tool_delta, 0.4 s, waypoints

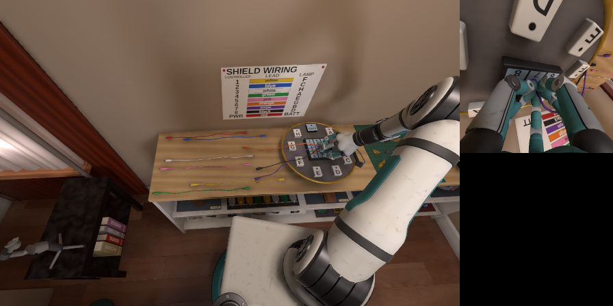R 430 772 502, -49 85 21, -76 -53 37, 6, tips 0 -10 143, 10 -3 142, 8 9 143, -7 9 143, -9 -2 143. Base. Camera 865, 0 85 53, 100 0 0

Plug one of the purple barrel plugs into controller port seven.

R500500502500501500511t500490503i508497503m504507502r495507503l491496503 B500500500
